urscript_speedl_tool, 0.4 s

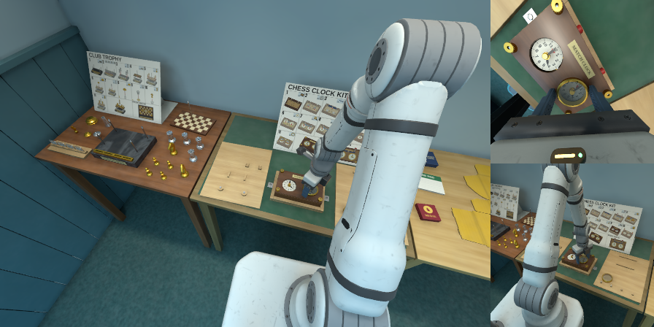R 252 703 425, 0 100 0, 70 0 71, 65. Base. Camera 764, 0 79 61, 100 0 0

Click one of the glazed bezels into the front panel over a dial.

speedl(in_tool([-0.001, 0.000, -0.029, 0.00, 0.00, 0.00]), a=5)
rq_move(104)
set_base([0.000, 0.000, 0.000])
